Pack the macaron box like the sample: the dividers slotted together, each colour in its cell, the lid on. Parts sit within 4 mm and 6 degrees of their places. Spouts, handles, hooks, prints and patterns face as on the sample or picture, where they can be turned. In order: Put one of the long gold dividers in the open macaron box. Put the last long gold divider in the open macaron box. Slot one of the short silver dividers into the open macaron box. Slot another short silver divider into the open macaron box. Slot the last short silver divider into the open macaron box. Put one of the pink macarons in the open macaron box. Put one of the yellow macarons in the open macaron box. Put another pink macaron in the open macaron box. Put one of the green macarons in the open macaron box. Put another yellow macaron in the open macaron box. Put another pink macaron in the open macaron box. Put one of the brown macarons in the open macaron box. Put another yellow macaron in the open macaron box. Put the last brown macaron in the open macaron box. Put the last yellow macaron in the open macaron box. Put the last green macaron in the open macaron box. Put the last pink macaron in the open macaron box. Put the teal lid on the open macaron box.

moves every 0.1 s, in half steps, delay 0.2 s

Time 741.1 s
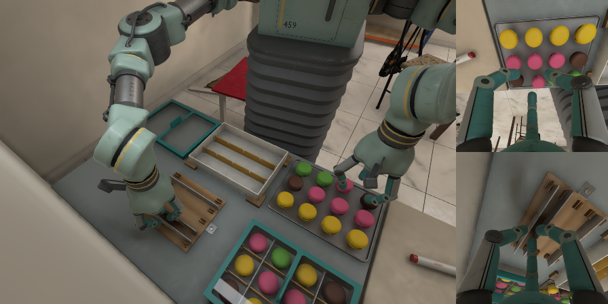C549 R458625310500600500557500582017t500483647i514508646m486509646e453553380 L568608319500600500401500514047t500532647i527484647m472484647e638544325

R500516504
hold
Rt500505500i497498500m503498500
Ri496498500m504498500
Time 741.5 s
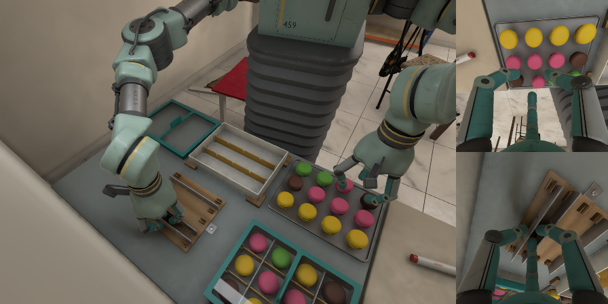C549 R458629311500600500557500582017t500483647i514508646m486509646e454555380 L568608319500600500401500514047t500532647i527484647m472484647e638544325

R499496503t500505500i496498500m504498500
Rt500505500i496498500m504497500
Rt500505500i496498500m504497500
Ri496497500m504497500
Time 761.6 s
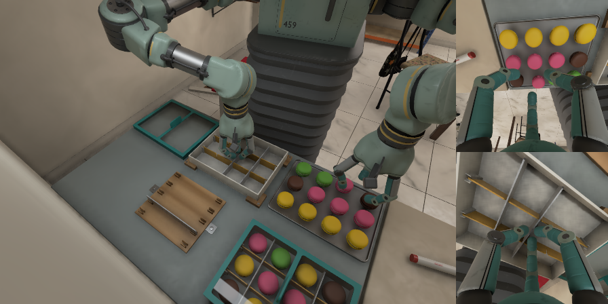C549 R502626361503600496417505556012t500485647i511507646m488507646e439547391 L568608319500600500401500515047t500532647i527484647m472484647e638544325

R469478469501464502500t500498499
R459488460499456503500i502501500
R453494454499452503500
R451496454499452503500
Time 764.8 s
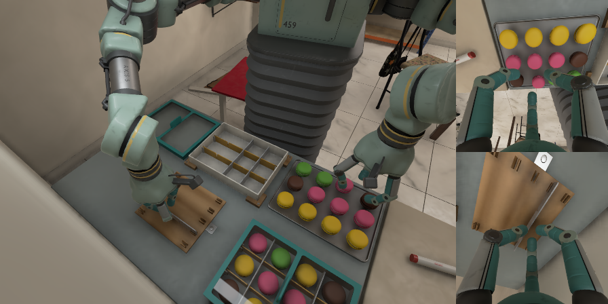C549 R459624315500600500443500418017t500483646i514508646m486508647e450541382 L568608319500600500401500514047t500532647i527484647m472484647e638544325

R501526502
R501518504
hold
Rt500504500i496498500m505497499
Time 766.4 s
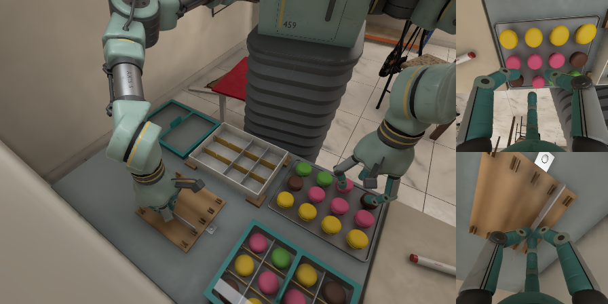C549 R459624315500600500443500418000t500490646i506503645m494503646e450542381 L568608319500600500401500514047t500532647i527484647m472484647e638544325

R522466541500526500500
R528482553500538500500
R534492562500546500500
R537496565500548500500
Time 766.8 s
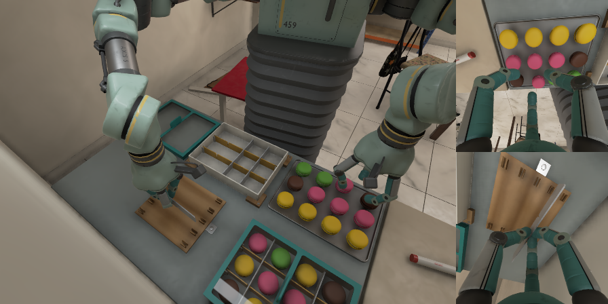C549 R461615319500600500435500424000t500490646i506503645m495504646e447534384 L568608319500600500401500515047t500532647i527484647m472484647e638544325

R538498569499548498500
R538498569499548498500
R538498569501548497500
R538498567502548499500
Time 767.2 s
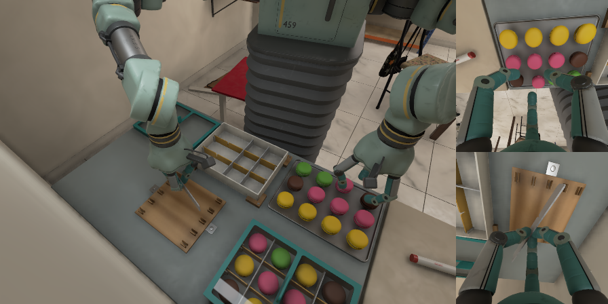C549 R468614329500600499417499444000t500490646i506503645m495504646e441531390 L568608319500600500401500514047t500532647i527484647m472484647e638544325

R538498567502550499500
R538498569500550500500
R538498569500550500500
R538498569500548500500
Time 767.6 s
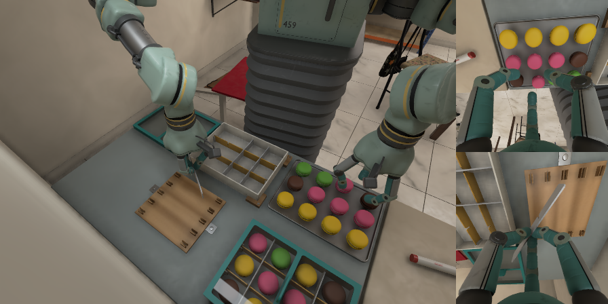C549 R475614342500600500404500473000t500490646i506503645m495504646e436530396 L568608319500600500401500514047t500532647i527484647m472484647e638544325

R538498567502548499500
R540498566502548499500
R538498567502548499500
R538498567500548500500
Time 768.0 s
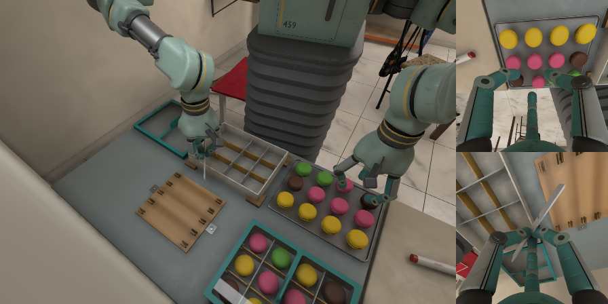C549 R481614353500600500400500501000t500490646i506503645m495504646e433531399 L568608319500600500401500514047t500532647i527484647m472484647e638544325

R538498567500548500500
R537498565500548500500
R531504555500540500500
R524508540500530500500
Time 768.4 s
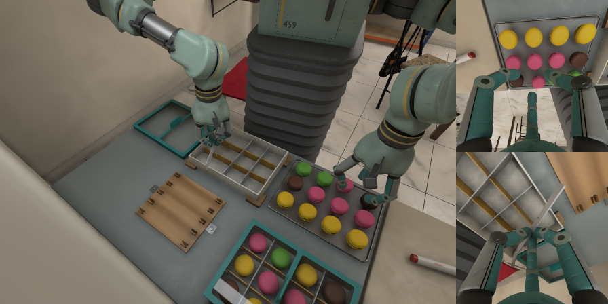C549 R487615364500600500404500529000t500490646i506503645m495504646e432533401 L568608319500600500401500514047t500532647i527484647m472484647e638544325

R513516523
R507522512502508499500
R502522506
R501516504
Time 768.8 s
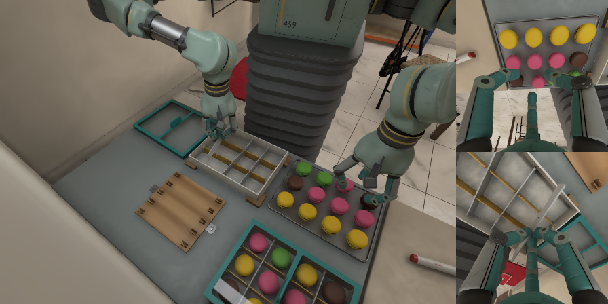C549 R490616369500600500409500541000t500490646i506503645m495504646e431536401 L568608319500600500401500514047t500532647i527484647m472484647e638544325

hold
hold
R501498502498500501500
hold
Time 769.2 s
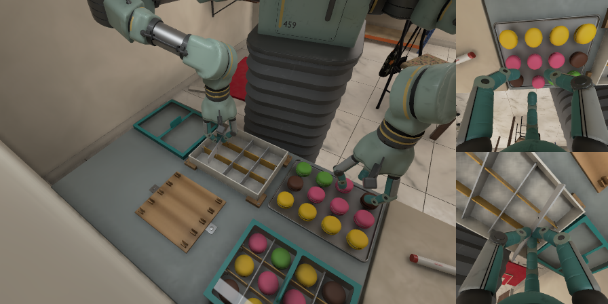C549 R490619369500600501409500542000t500490646i506503645m495504646e432538401 L568608319500600500401500515047t500532647i527484647m472484647e638544325

hold
hold
R501502502500502496500
R501508502
R501512502500504496500
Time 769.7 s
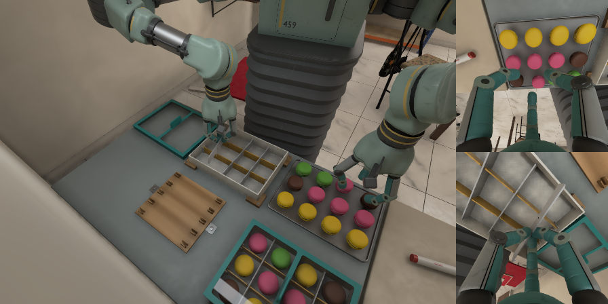C549 R490619369500600500409500542000t500490646i506503645m495504646e432538401 L568608319500600500401500515047t500532647i527484647m472484647e638544325

R501512502501504497500
R501508502499512498500
R501504502500518500500
R501502504500524500500
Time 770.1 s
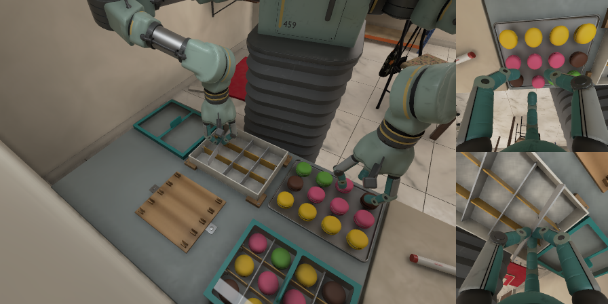C549 R490622369502600501411502545000t500490646i506503645m495504646e431541402 L568608319500600500401500514047t500532647i527484647m472484647e638544325

R501500504500524500500
R501500504500520500500
R499500503
R499502503500506500500
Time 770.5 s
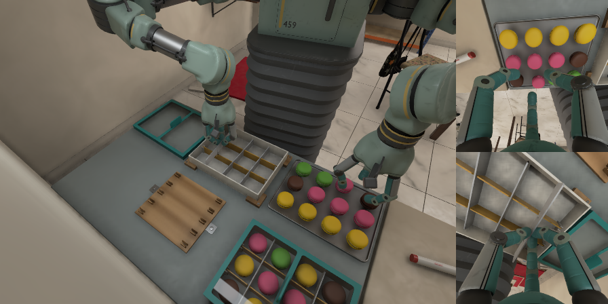C549 R491622369502600500417502555000t500490646i506503645m495504646e431542402 L568608319500600500401500514047t500532647i527484647m472484647e638544325

R501504502
R501506502
R501510502
R499518503
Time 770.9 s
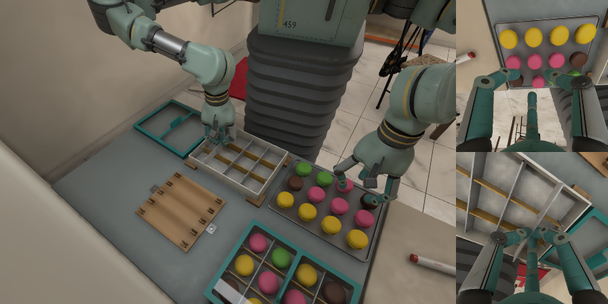C549 R491623369502600500419502559000t500490646i506503645m495504646e431543402 L568608319500600500401500514047t500532647i527484647m472484647e638544325

R498524501
R498526501
R501526502
R500522500
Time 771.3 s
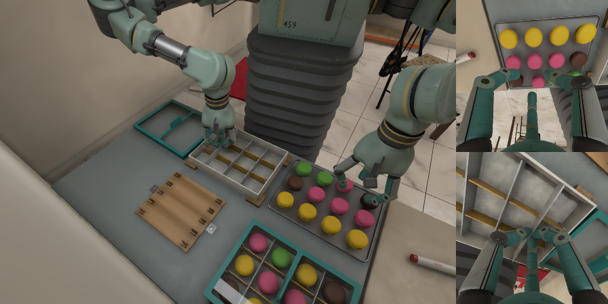C549 R491626369502600500419502558000t500491646i506503645m495504646e431545402 L568608319500600500401500514047t500532647i527484647m472484647e638544325

R501518502
R498512501
hold
hold
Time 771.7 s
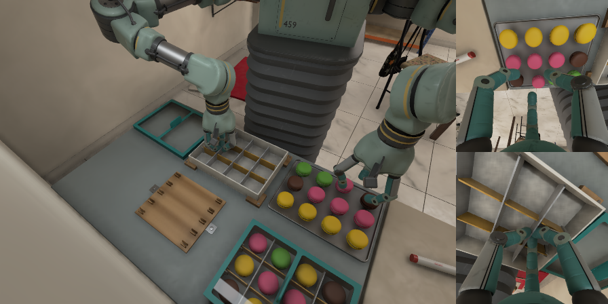C549 R491630369502600501419502559000t500491646i506503645m495504646e431548402 L568608319500600500401500514047t500532647i527484647m472484647e638544325

hold
Rt500506498i493496496m507495496 L499508503500498500500
Rt500501500i499500500m501500500 L495520504500496500500
Rt500499500i501501500m499501500 L492544507500492500500
R501500502500498500500t500497499i502501499m498501499 L490558508500490500500
Rt500496499i503501499m497501499 L492560507
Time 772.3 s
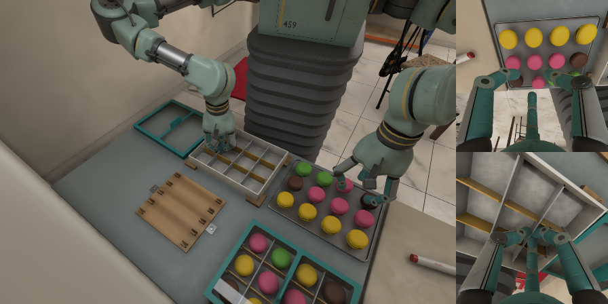C549 R491630369502600500419502558001t500490646i507504646m494504646e431548402 L568610319500600500401500513047t500532647i527484647m472484647e637546325

R501496502500500500500t500494500i505503500m494503500 L493548505
R501484502i507504502m494503501 L497530503498498501500
R499466503t500498501i509504502m495503501 L499516503
R498436505i506503502m497501501
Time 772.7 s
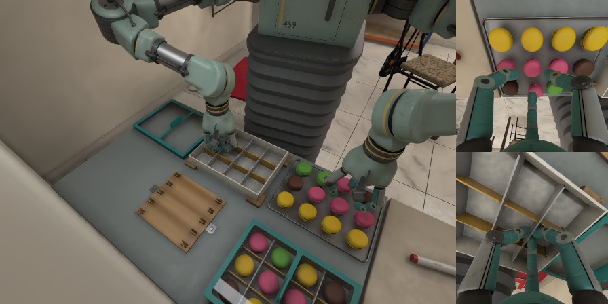C549 R491630369502600501419502558007t500485646i508505644m491506645e431548402 L566619320500600500400500509047t500532647i527484647m472484647e636551325

R491408510i502501500
R469398526m499500500
R443406547t500498500i501500500m497501500
R414436568501502502500
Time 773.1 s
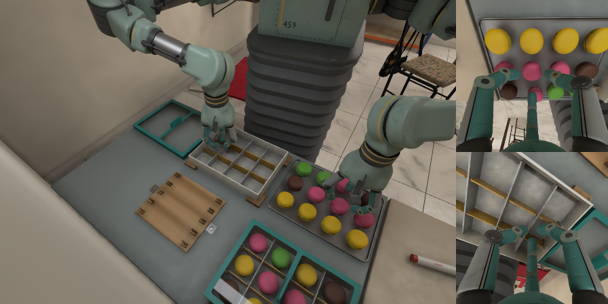C549 R490622370502600500419502558018t500483647i516509647m486508647e430543403 L566621320500600500400500509047t500532647i527484647m472484647e636552325

R398464581m498501500
R388486589501502502500
R386492589 L499498503
R385492588
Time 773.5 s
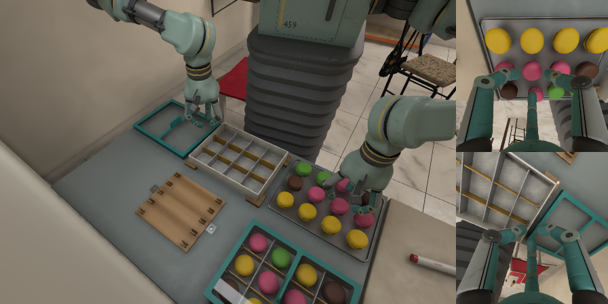C549 R478609379502600500419501559021t500481647i516509646m484509647e422534419 L566621320500600500400500509047t500532647i527484647m472484647e636552325

R387492587499502503500
R393494585
R400494580
R418494567501500504500
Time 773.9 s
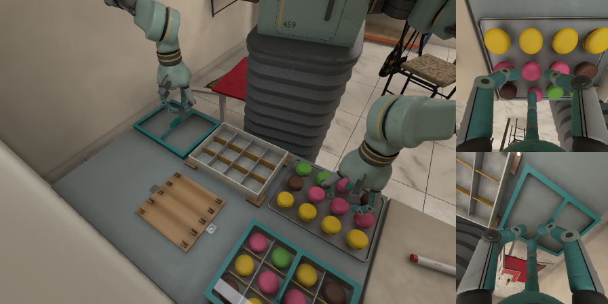C549 R458608393502600500420502559021t500481647i516509646m484509647e415534448 L566621320500600500400500509047t500532647i527484647m472484647e636552325

R437494549
R462496531
R480496516
R492496507
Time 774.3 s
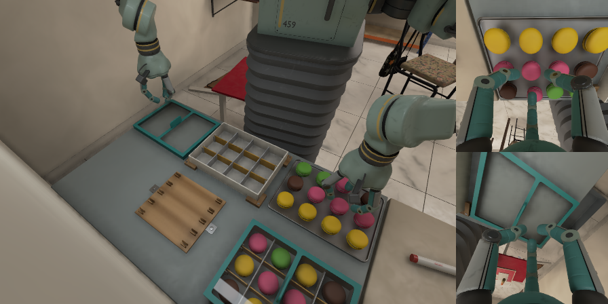C549 R443608405501600499420501560021t500481647i516509646m484509647e416537469 L566621320500600500400500509047t500532647i527484647m472484647e636552325

R499496503
hold
hold
hold
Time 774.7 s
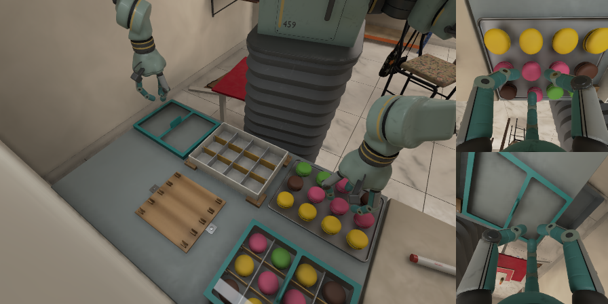C549 R440608407500600500420500560021t500481647i516509646m484509647e417538473 L566621320500600500400500509047t500532647i527484647m472484647e636552325

hold
L504498500
R504498499
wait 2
L503498501
hold
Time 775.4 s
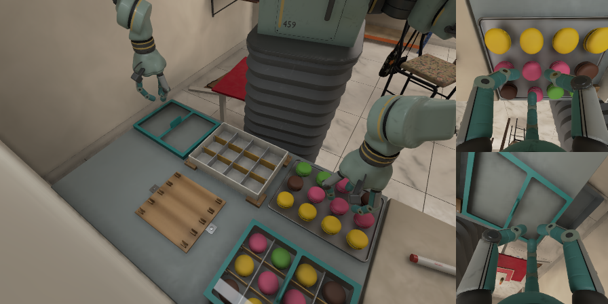C549 R440608407500600500420500560021t500481647i516509646m484509647e417538472 L566621320500600500400500509047t500532647i527484647m472484647e636552325

hold
L503506501
L503516501
L503528501
L501534502
L501534502
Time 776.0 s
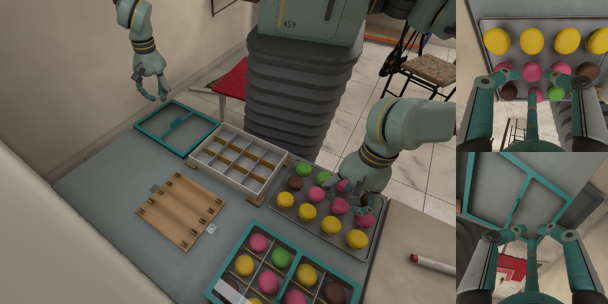C549 R440608407500600500420500560021t500481647i516509646m484509647e417538472 L566623320500600500400500509047t500532647i527484647m472484647e636553325

L501530502
L503520501
L503510501
L503504501
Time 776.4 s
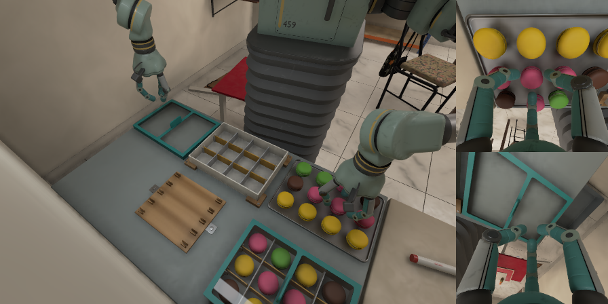C549 R440608407500600500420500560021t500481647i516509646m484509647e417538472 L566629320500600500400500509047t500532647i527484647m472484647e635556326

L503500501
hold
Lt500495500i496502500m504502500
Lt500494500m505502500
Lt500494500i496502500m505502500
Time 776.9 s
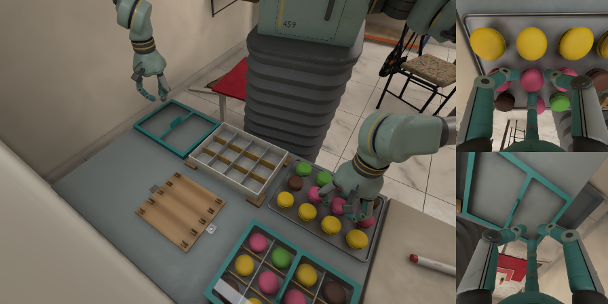C549 R440608407500600500420500560021t500481647i516509646m484509647e417538472 L566630320500600500400500509047t500531647i527484647m472484647e635557326

Lt500494500i496502500m505502500
Lt500497499i498501499m502502499
Lt500496498i495503498m504503498
L503496501
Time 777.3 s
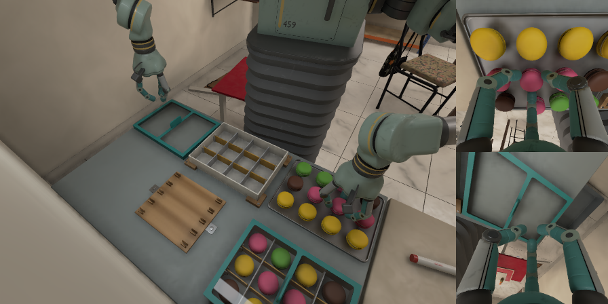C549 R440608407500600500420500560021t500481647i516509646m484509647e417538472 L566630320500600500400500509038t500525648i524486647m476486647e635557326

L503488501
L501472502t500497499
L499446503
L491426505
L468424512500504500500
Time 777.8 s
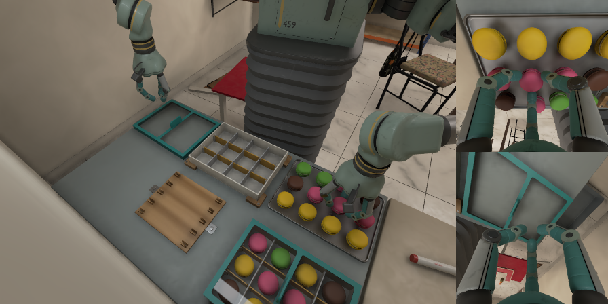C549 R440608407500600500420500560021t500481647i516509646m484509647e417538472 L566628320500600500400500509037t500525647i524486646m476486647e635555325

L442438522499508498500
L411464531497514497500
L390482537495516498500
L379494541495518498500
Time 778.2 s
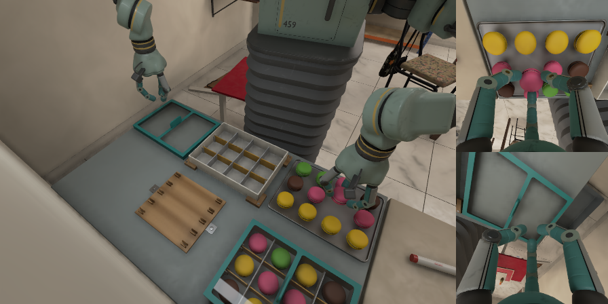C549 R440608407500600500420500560021t500481647i516509646m484509647e417538472 L562617321500600499401500511038t500525647i524486646m476486647e632550323

L377498544496516500500
R503496503 L377498544496518500500
L379498543494518500500e366508507
L381500542494518500500
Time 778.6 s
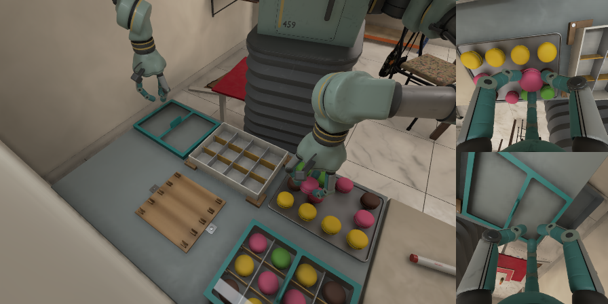C549 R440608406500600500420500560021t500481647i516509646m484509647e417538472 L542615327502600497402502520038t500525647i524486646m476486647e611549320

L389506539494516500500
L411524531496512500500
L439542520498508501500
L470550511
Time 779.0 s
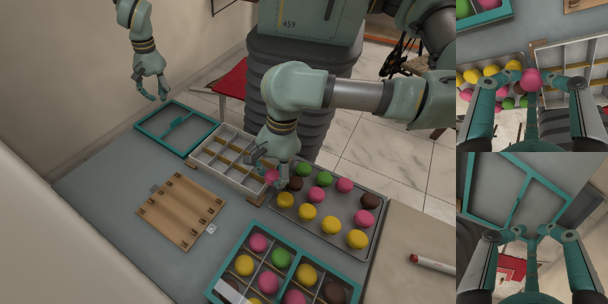C549 R440608407500600500420500560021t500481647i516509646m484509647e417538472 L519616335502600493405504531037t500525647i524486646m476486647e584550322

L489548506
L501532502
L503520503
hold
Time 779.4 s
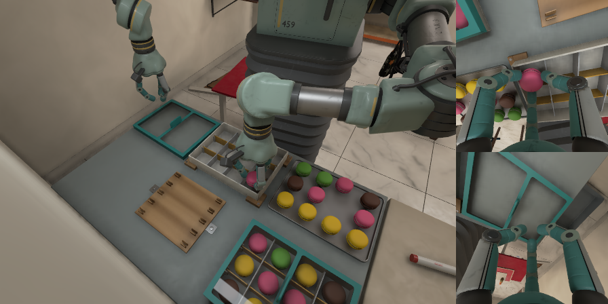C549 R440608407500600500420500560021t500481647i516509646m484509647e417538472 L513623336502600493406504533037t500525647i524486646m476486647e580555324

Lt500498499i497502499m503502499
L503498501t500499500i499501500m501501500
Lt500501500i501500500m499500500
Lt500502500i502499500m498499500
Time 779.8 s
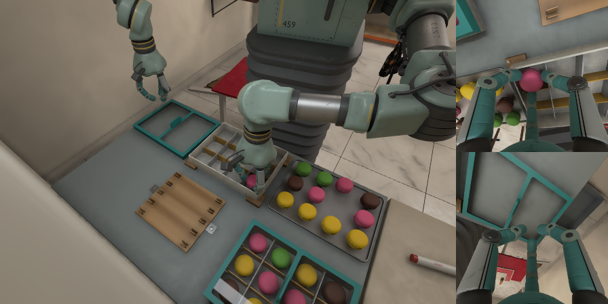C549 R440608407500600500420500560021t500481647i516509646m484509647e417538472 L513626337501600493406504533038t500526647i524486646m477486646e580557324

Lt500504500i503498500m497498500
Lt500503500m497498500
Li501499500
Lt500502500m498499500
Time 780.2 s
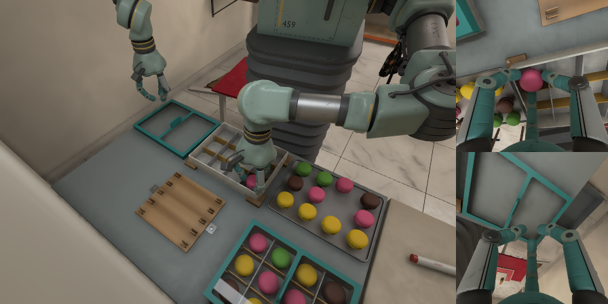C549 R440608407500600500420500560021t500481647i516509646m484509647e417538472 L513626337501600493406504533042t500528647i526485647m475485646e580557324

hold
Lt500503500m501500500
Li501499500
Lt500502501
Lt500500501
hold
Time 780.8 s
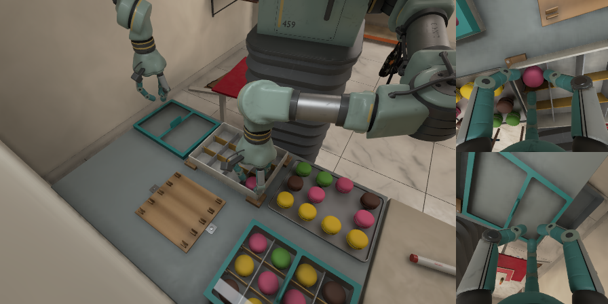C549 R440608407500600500420500560021t500481647i516509646m484509647e417538472 L513626337501600493406504533045t500530647i527485646m474484646e580557324

L503496501t500499500
L503488501
L503480503
L500476513504500500500i500499500
L498478524511500502500t500501500i499500500
L493484543520500503500
L491492557527500505500
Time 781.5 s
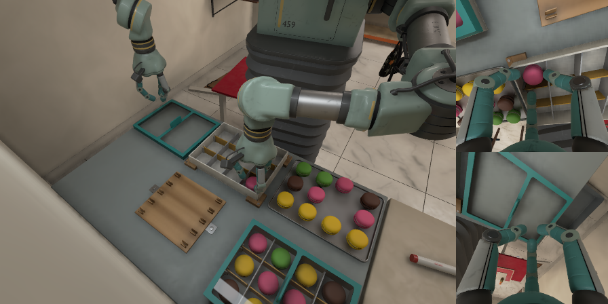C549 R440608407500600500420500560021t500481647i516509646m484509647e417538472 L513624337501600494406503533045t500530647i527484646m474484646e580555324

L491498557527500505500m499500500
L494504547523500504500
L498512529514500503500
L500520517
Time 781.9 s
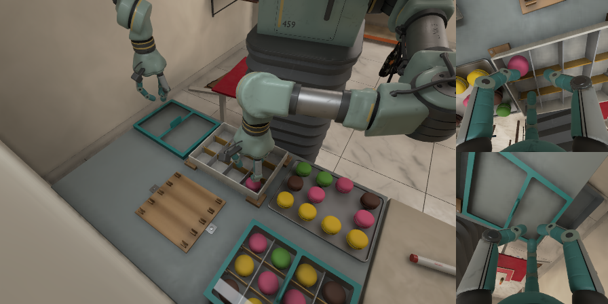C549 R440608407500600500420500560021t500481647i516509646m484509647e417538472 L511622345499600506406497533045t500531647i526484646m474484646e580558325

L502520506
L503512501
hold
hold
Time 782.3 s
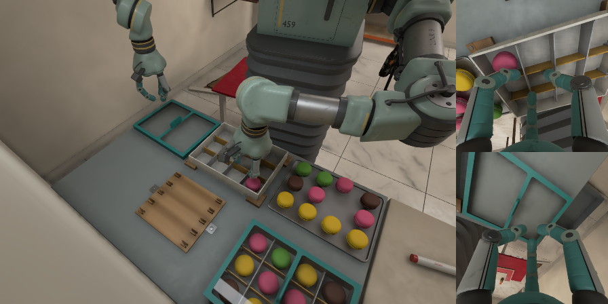C549 R440608407500600500420500560021t500481647i516509646m484509647e417538472 L510625349498599513406494533045t500531647i526484646m473484646e580562326

L504498499
hold
L503498497
L503498497
hold
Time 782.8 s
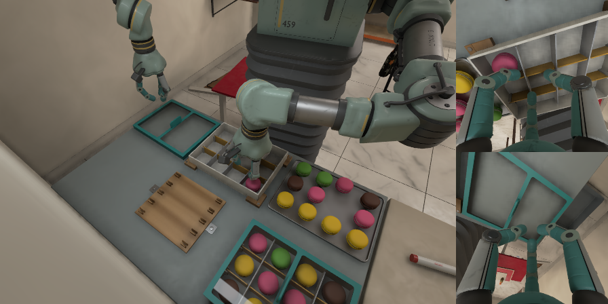C549 R440608407500600500420500560021t500481647i516509646m484509647e417538472 L510626349498599513406494533045t500531647i526484646m473484646e580562326

L504496499
L504492500i501500500
L504488500
L503488501
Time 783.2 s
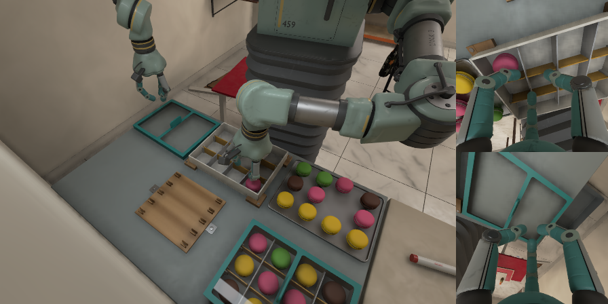C549 R440608407500600500420500560021t500481647i516509646m484509647e417538472 L510626348498599513406494533045t500531647i526485646m473484646e580562326

hold
hold
hold
L504488500
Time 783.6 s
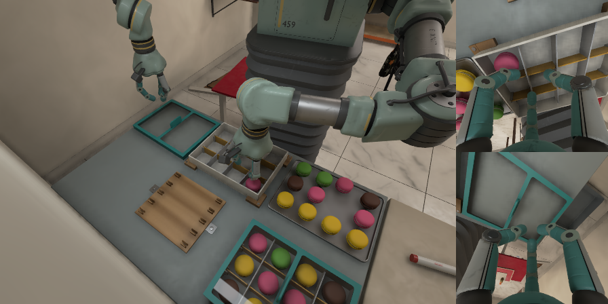C549 R440608407500600500420500560021t500481647i516509646m484509647e417538472 L511625348498599513406494533046t500531647i527485646m473484646e580561325

L506476498
L514462491498502501500e508482493
L524456478497506499500t500501500i501499500m499500500
L544466458494510500500
L562478438491514499500
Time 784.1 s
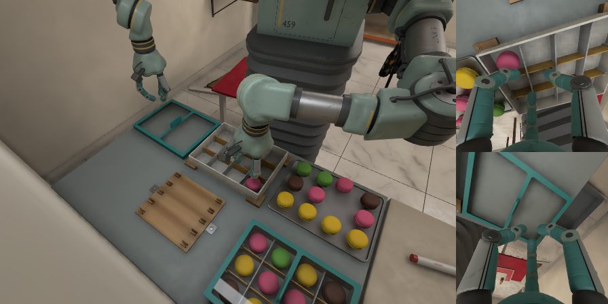C549 R440608407500600500420500560021t500481647i516509646m484509647e417538472 L511622348498599512406494533046t500531647i527485646m473484646e581559325

L578492424487516500500
L583496418487518499500
L580498421487518499500
L568502432489516498500
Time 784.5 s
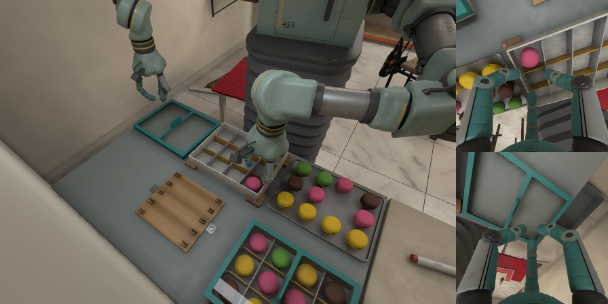C549 R440608407500600500420500560021t500481647i516509646m484509647e417538472 L520618339499600508408496540048t500532647i528484647m472484646e590554322

L548510452491512499500
L531518474
L514518491
L506512498
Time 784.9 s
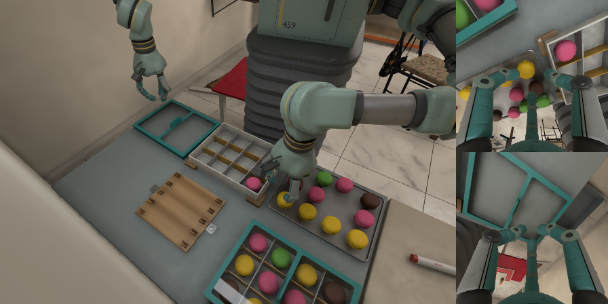C549 R440608407500600500420500560021t500481647i516509646m484509647e417538473 L532619326500600501413499549048t500532647i528484647m472484646e601550320

hold
L503500501
hold
hold
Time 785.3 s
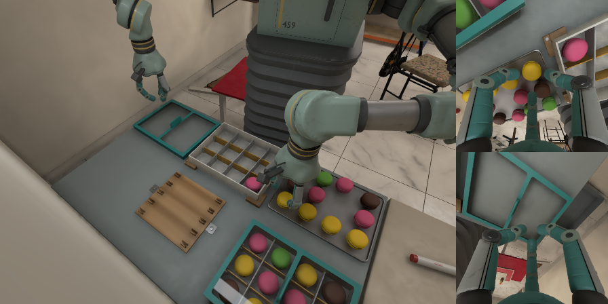C549 R440608407500600500420500560021t500481647i516509646m484509647e417538473 L533621325500600500413500550048t500532647i528484647m472484646e603552320

L504506500
L504516500
L504528500
L503534501
L503534501
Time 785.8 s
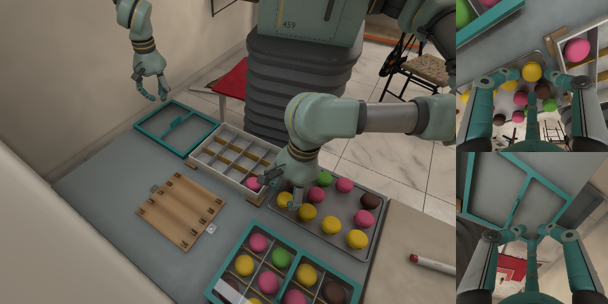C549 R440608407500600500420500560021t500481647i516509646m484509647e417538473 L533624325500600500413500550048t500532647i528484647m472484646e603553320

L503530501
L503520501
hold
L503504501
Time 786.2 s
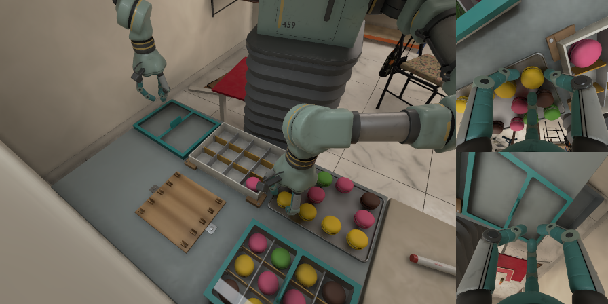C549 R440608407500600500420500560021t500481647i516509646m484509647e417538473 L533629325500600500413500550048t500532647i528484647m472484646e602556321

L503500501
Lt500495500i497502500m503502500
Lt500494500i496503500m504502500
Lt500494500m504502500
